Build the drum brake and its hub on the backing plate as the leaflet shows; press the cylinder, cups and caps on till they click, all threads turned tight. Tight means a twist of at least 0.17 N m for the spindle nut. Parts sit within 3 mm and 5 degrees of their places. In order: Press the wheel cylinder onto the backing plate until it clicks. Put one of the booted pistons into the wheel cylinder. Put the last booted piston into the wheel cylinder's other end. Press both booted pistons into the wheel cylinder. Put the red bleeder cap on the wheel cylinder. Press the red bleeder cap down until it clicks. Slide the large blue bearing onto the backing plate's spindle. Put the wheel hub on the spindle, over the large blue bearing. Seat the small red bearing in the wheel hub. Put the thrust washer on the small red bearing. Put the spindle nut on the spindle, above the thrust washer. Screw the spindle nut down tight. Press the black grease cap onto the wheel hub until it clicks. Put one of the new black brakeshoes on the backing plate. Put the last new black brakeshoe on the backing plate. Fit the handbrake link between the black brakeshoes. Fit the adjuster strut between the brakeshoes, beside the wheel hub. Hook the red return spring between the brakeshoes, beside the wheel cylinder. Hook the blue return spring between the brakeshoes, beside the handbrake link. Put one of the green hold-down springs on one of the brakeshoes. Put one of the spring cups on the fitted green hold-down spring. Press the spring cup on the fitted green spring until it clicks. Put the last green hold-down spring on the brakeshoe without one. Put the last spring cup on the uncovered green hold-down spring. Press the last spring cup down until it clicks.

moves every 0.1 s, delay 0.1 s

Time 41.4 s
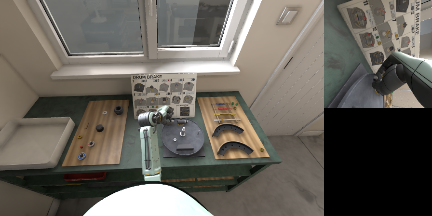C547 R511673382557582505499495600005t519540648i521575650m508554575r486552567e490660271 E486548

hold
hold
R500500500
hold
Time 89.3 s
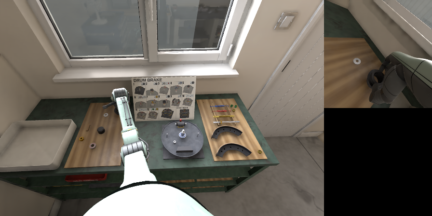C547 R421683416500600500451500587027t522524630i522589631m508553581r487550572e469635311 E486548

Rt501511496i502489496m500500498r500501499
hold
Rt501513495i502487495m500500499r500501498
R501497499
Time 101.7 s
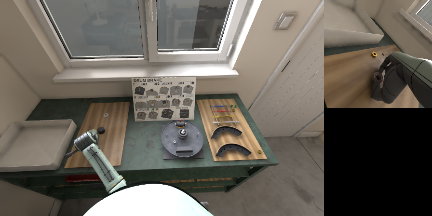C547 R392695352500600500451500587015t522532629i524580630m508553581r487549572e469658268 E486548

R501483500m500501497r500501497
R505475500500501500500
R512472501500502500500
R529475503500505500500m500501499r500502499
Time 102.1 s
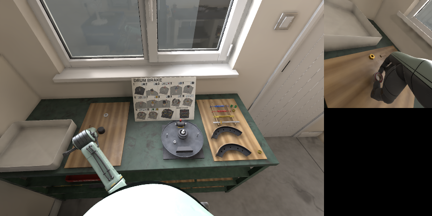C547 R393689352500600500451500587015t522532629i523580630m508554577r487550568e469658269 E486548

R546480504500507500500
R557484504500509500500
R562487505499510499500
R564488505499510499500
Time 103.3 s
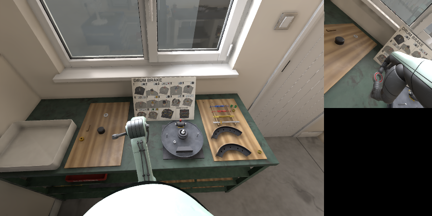C547 R467668357500600499489501599016t522532629i523580631m508555576r487552567e489663261 E486548

R564488506499510499500
R564488505499511499500
R564488505500511498500
R564488505500510498500
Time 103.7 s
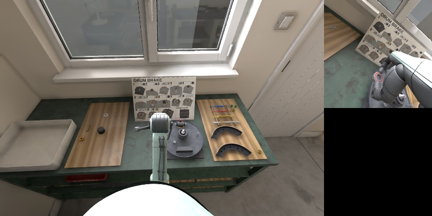C547 R494663359499600498505502600016t522532629i523580631m508555576r487552567e495662266 E486548

R563489506499510499500
R556497505499509499500
R547506504500508499500
R529516503500505499500
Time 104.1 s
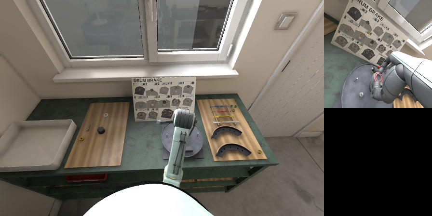C547 R521659361500600497519503598016t522532629i523580631m508555576r487552567e502660272 E486548

R512521501
R502514500
hold
hold
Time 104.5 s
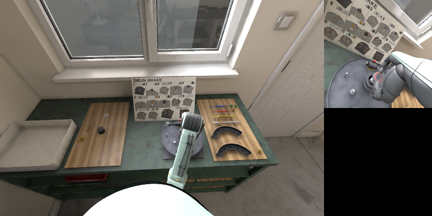C547 R529666361500600497523503597016t522532629i523580631m508555576r487552567e503661269 E486548

hold
R500507501
R500513501
R500515500
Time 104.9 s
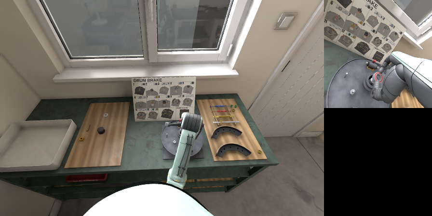C547 R528667362500600497523503597016t522532629i523580631m508555576r487552567e503661269 E486548

R500513500
R500512499
R500509500
R500510500
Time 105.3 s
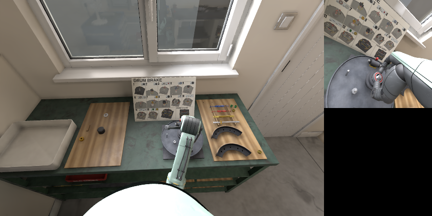C547 R528673362500600497523502597016t522532629i523580630m508555576r487552567e501662265 E486548

R500512500499500500500
R500508500
R500503500
R500502500
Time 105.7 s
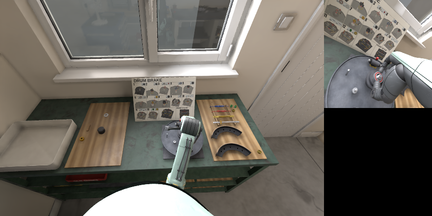C547 R529673362501600498523502597016t522532629i523580630m508555576r487552567e501662265 E486548

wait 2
Rt502516494i503483493
Rt500499500i500499500
Ri500501500
Rt500499500
Rt500499500
Rt500499500i500501500
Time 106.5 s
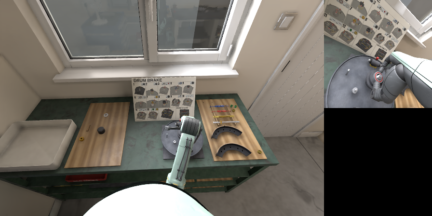C547 R529673362501600497523503597018t522530629i523582630m508555576r487552567e501662265 E486548

R500498500t500498500
R500491500i500502501
R500489501
Rm500499502r500499502
R500498500t500501500m500499506r500498506
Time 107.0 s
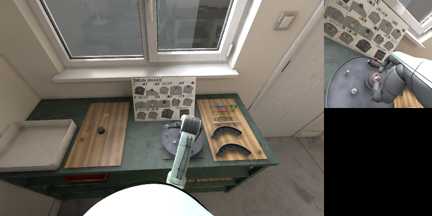C547 R529671362501600497523503597021t522528629i523583631m508555576r487552567e502661267 E486548

Rm500500507r500499506
Rm500500507r500499507
Rt500503500i500496500m500499508r500498507
Rt500507500i500494500
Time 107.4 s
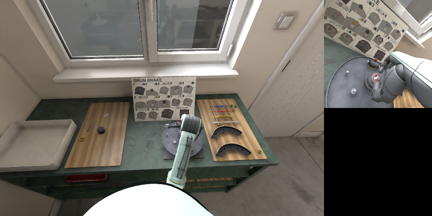C547 R529670362501600497523503597020t522529629i523584631m508554583r487550574e502661267 E486548

Rt500507500
Rt501502500i501494500
Rt501500500
Rt500500499
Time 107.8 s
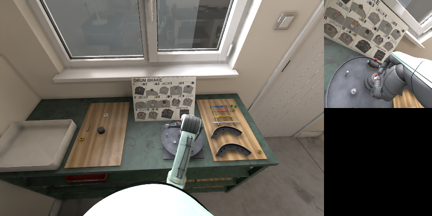C547 R529670362501600497523503597010t522536629i523577631m508552589r487548579e502661267 E486548

Rt500503500
Rt500504500
Rt500503499i500495498m500500499r500500499
Rt500499500i500499500m500500501r500500501
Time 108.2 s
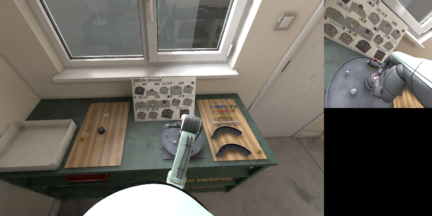C547 R529670362501600497523503597007t523537629i524574631m508553589r487548579e502661267 E486548

R500502500t500499499i500499499m500500501
R500506500t500501500i500502500r500500501
R500509499i500501500
R500511499
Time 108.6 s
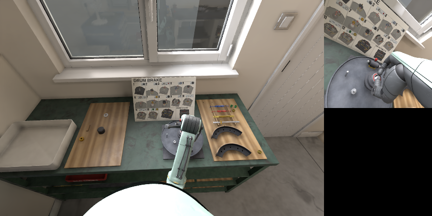C547 R529671362501600497523503597005t523538628i524572629m508552590r487548580e502661267 E486548

R500515499i499502503
R500518499t500502500i500500501m500500499r500500499
R500521499t500505500i500497500m500500496r500500497
R500523499t501508499i501493498r500500496
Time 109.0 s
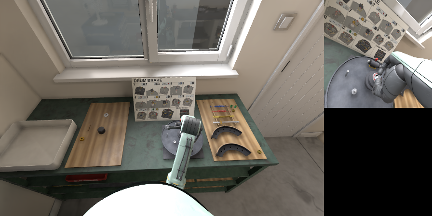C547 R529672363501600498523501597002t522541626i524572628m508553590r487548580e502662266 E486548

R500521499t501509498i501493498m500500496r500500496
R500520499t502508499i501495500m500500496r500500496
Rt501505500i500497501m500500496r500500497
Rm500500496r500500497
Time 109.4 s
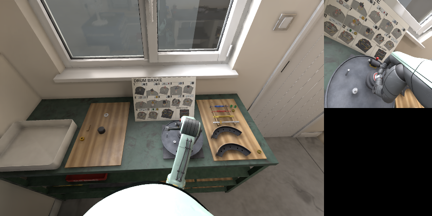C547 R529674363501600499523500597000t522542624i525569626m508553584r487549575e501662265 E486548

Rm500500496r500501497
R500521500m500500496r500501497
R500524500
R500525500m500501497r500501497
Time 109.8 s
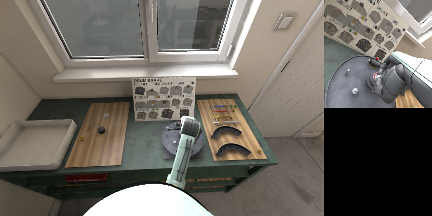C547 R529674363501600500523500597000t522542624i525569625m508553579r487549571e501662265 E486548

hold
R500520499t501507500i500496502r500501498
R500512499t501508500r500502499
R500504500
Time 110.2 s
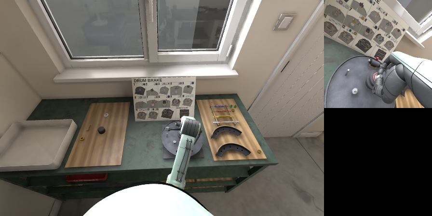C547 R529674363501600500523500597000t522542624i525569625m508554576r487550568e501662265 E486548

R500496500
R500493500t501505499i500498501
R500494500t501502500i500499500
Rt501500500i500501500
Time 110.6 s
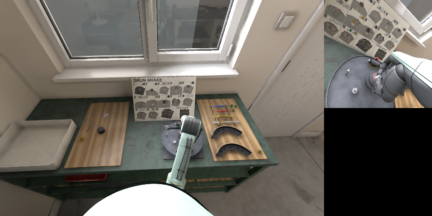C547 R529672361500600497523503597000t522543627i525569629m508554576r487552567e502662265 E486548

Rt500503500i500499500
Rt500502500m500500501r500499502
Ri500499500m500499503r500498503
R500498501t500501500r500499502
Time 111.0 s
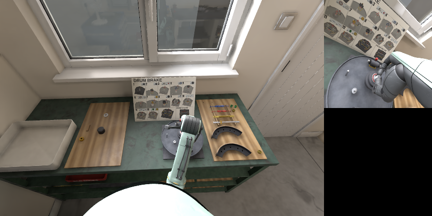C547 R529671362501600497523503597000t522542628i524570629m508554576r487552568e502662266 E486548

R500490501m500500499r500501499
R499481501t500500499i500501500r500502498
R491475503500499500500m500501498r500501498
R480475508500497500500t500495500i499505500m500499505r500498504
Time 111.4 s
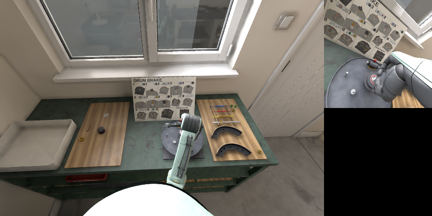C547 R528667362501600497523503597000t522543628i524569629m508553577r487552568e503661269 E486548

R464485514499494500500t500492501i499508501m500498508r500499506
R451496520499492500500t500489502i498511501m500498509r500499506
R443502523500491501500t500489501i498512500m499500507r500499506
R442504523501490501500t500492501i499508500m499501505r500498505
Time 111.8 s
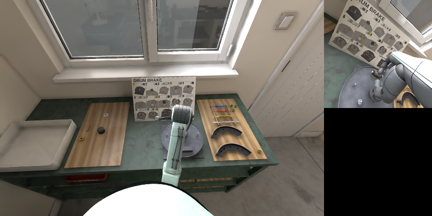C547 R514660368501600497515503599011t522535629i523578630m508551584r487551574e500659276 E486548

R442506522501490501500t500496499m500501503r500498504
R442507522501491501500
R442508523501491501500r500500501
R443510523501490501500r500500501
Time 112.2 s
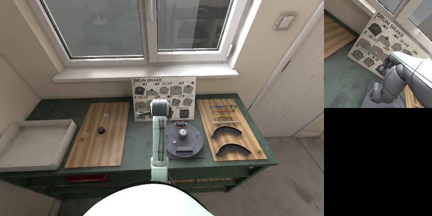C547 R488662378501600497501503600023t522527628i522586630m508552589r487548579e493657282 E486548

R443511523501490501500
R443512523501491501500
R443513523501491501500
R443514523502491501500
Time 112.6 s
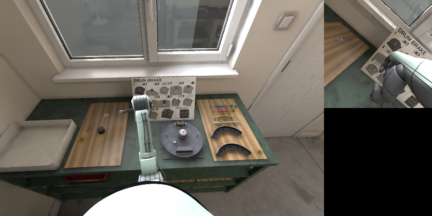C547 R463667388502600497487503599023t522527628i522586630m508552589r487548580e485654288 E486548

R444515522502491501500
R444516522501491501500
R444517523501490501500
R445517523502491502500
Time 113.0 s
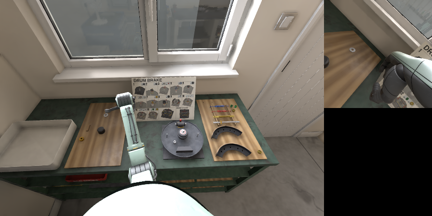C547 R438673398502600498473502596023t522527628i522586630m508552589r487548580e475648296 E486548

R448517521502492502500
R451517519501492501500
R456516518501492501500
R461515517502493502500
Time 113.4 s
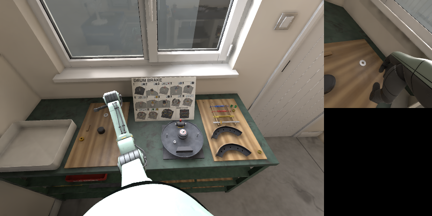C547 R415681407501600499460502592023t522527628i522586630m508552589r487548580e465638305 E486548

R466513515502495502500
R473511512501496501500
R481508508501497501500
R492504505
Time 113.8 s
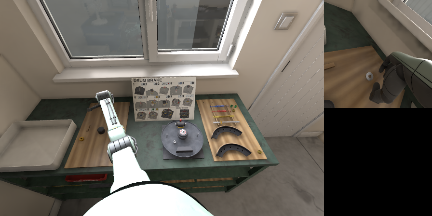C547 R399686413501600499452501588023t522527628i522586630m508552589r487548580e457627313 E486548

hold
hold
hold
hold
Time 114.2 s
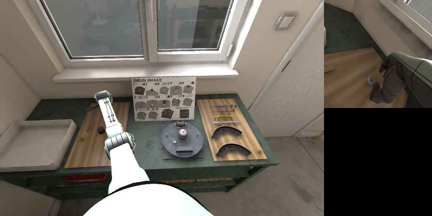C547 R397687415500600500451500587023t522527628i522586630m508552589r487548580e456625315 E486548

R498507499
R497514497
R497516497
R497515498
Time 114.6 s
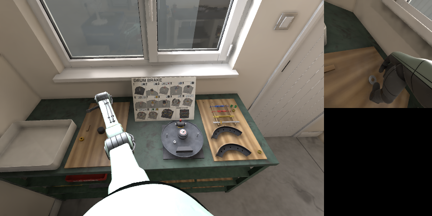C547 R396690414500600500451500587023t522527628i522586630m508552589r487548580e455625314 E486548

R498512499
R499509500
R500505500
hold
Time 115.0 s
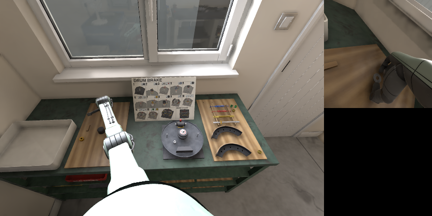C547 R395696414500600500451500587023t522527628i522586630m508552589r487548580e455623315 E486548

hold
R500501500t500503501i500497501
Rt500504501i500496501
Rt500504500i500495500
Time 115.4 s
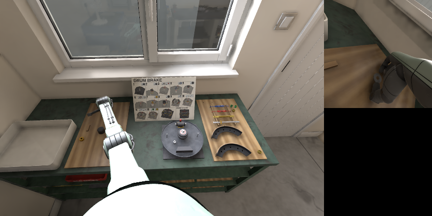C547 R395696414500600500451499587022t522528628i522586630m508552589r487548580e455623315 E486548

Rt500503500i501495500
Ri501495500
Rt500502500i500496501
Rt500502500i500496501
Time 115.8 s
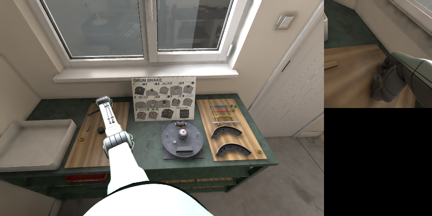C547 R395696414500600500451500587014t522532629i523579630m508552589r487548580e455623315 E486548

Rt500503500i500496501
Rt500502500i500498500
Rt500501499i500498499m500500499r500500499
Rt501502498i501497498m500500496r500500496
hold
Rt500504499i501495499m500500496r500500496
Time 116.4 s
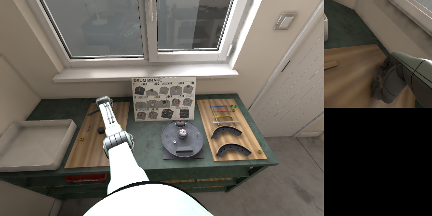C547 R395696414500600500451500587012t522534629i523577630m508552588r487548578e455623315 E486548

Rm500500496r500500497
Rm500500496r500500497
Rm500500496r500500497
hold
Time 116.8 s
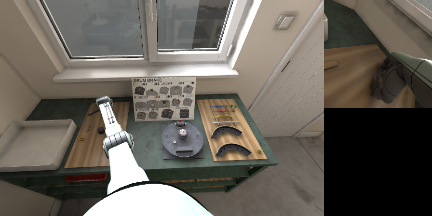C547 R395696414500600500451500587012t523534629i524577631m508552582r487548574e454623315 E486548

R500497500m500501497r500501497
R500489500
R502480499
R506474498t500504498r500502499
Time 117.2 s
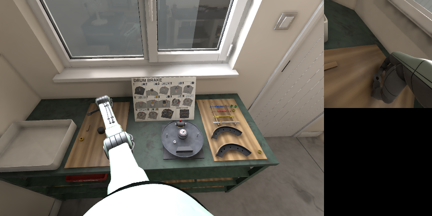C547 R395694414500600500451500587012t522534629i524576631m508553578r487549570e455624314 E486548

R514475495500502500500
R525480491500504500500
R533486487499505500500
R540488485499507500500
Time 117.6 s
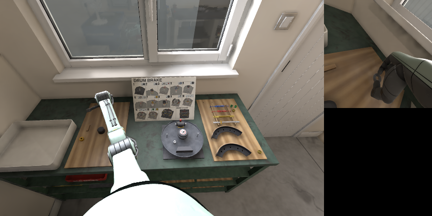C547 R402684411500600501454499589012t522534629i524576631m508553578r487551569e459632310 E486548

R546489483499508499500
R551490481499508499500
R554490479499508500500
R557490479499509500500
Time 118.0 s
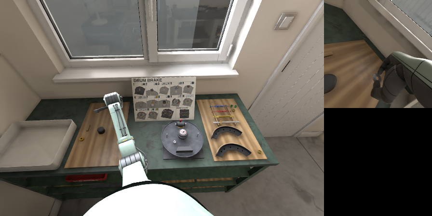C547 R421678404500600501464499593012t522534629i524576631m508553578r487551569e469643300 E486548

R558489479499509499500
R558489478499509499500
R557489478499509499500
R557489479499510499500
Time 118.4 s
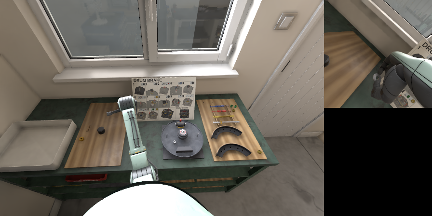C547 R446673394499600501477499597012t522534629i524576631m508553578r487551569e480652290 E486548

R558489479499510499500
R558489479499509500500
R558488479499509500500
R557489478499509499500
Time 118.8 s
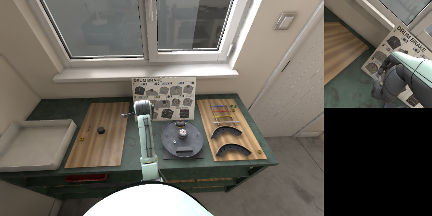C547 R471668384499600501491499600012t522534629i524576631m508553578r487551569e488657282 E486548

R557489478499509499500
R557489479499509499500
R558489479499510499500
R559488479499510499500
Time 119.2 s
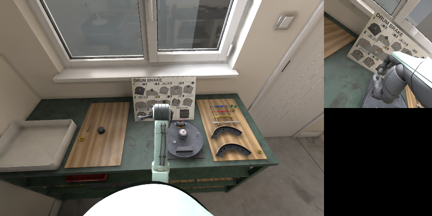C547 R495663375499600501504499600012t522534629i524576631m508553578r487551569e495659276 E486548

R558488479499509499500
R553494480499508499500
R546504483500508500500
R533514488500506500500
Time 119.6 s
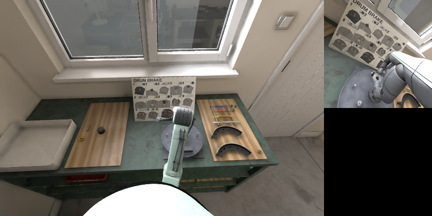C547 R520659365500600501518499598012t522534629i524576631m508553578r487551569e502660273 E486548

R517520494
R505517498
R501509500
hold
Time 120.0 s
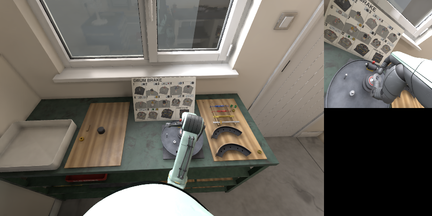C547 R529666362499600501523499597012t522534629i524576631m508553578r487551569e503661267 E486548

R500500500
hold
R500501500
R500505500501500503500
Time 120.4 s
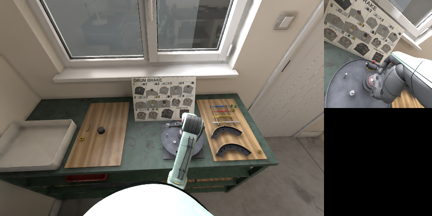C547 R529666362500600501523499597012t522534629i524576631m508553578r487551569e502661267 E486548

R500506499502500504500
R500503499
hold
hold
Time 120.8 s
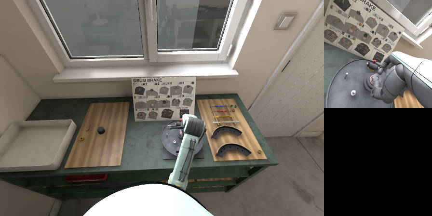C547 R529668362496600503523498597012t522534629i524577631m508553578r487551569e502662265 E486548

R499504501
R500509500500500499500
R500510500
R499509500500500499500
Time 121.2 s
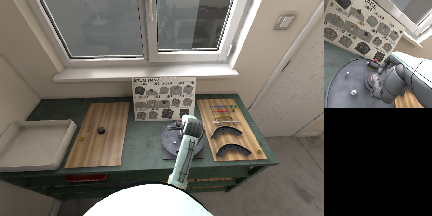C547 R529670362497600503523498597012t522534629i524577631m508553578r487551569e502662264 E486548

R499506500
R500502500
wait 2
Rt500502499i500497499
Rt499500500i500499500
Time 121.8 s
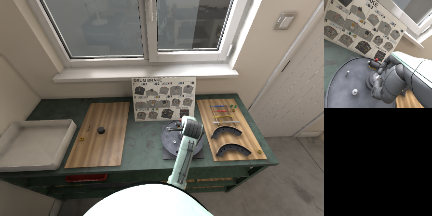C547 R528672362497600503523498597012t522534629i524577631m508553578r487551569e501662263 E486548

Rt500499500i500501500
hold
Rt500498500i500502500
Rt500498500i500503500
Rt500495500i499506500
